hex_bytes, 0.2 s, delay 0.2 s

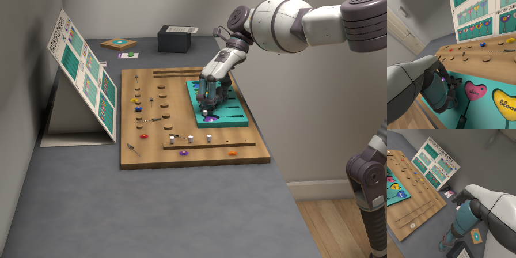R -13 412 2168, 0 100 0, -88 0 -47, 119, tips 21 -14 152, 30 130 154, 6 130 155. L 54 660 1681, -4 100 -5, 58 7 81, 10, tips 24 -37 133, 26 -80 135, 9 -54 93. Camera 696, 0 40 92, 100 0 0

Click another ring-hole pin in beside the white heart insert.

800800800800800800000800800800800800800800800800803803816800800800EB7800800800800800800800800800
